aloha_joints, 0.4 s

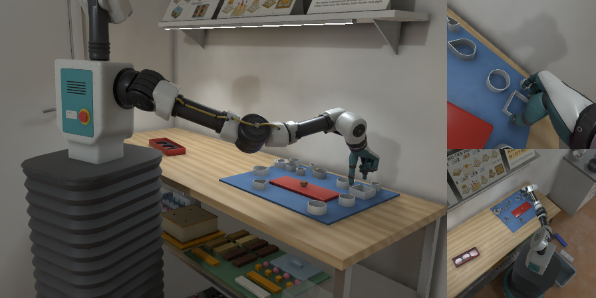R joints 44 56 46 52 -66 -21, 475 -715 64, 0 1 -100, 96 -28 0, 48, tips 15 3 124, 15 90 126, 7 44 74, -10 40 66, -21 39 60. Torso joints 324. Base. Camera -915 -1019 500, 83 50 -25, 52 -85 1
[0.767, 0.976, 0.811, 0.915, -1.150, -0.367, 0.50, 0.015, 0.003, 0.124, 0.015, 0.090, 0.126, 0.007, 0.044, 0.074, -0.010, 0.040, 0.066, -0.021, 0.039, 0.060, 0.324, 0.000, 0.000, 0.000]

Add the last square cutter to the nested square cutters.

[0.863, 0.954, 0.657, 0.847, -1.098, -0.421, 0.50, 0.015, 0.004, 0.124, 0.015, 0.090, 0.126, 0.007, 0.044, 0.074, -0.010, 0.040, 0.066, -0.021, 0.039, 0.060, 0.324, 0.000, 0.000, 0.000]
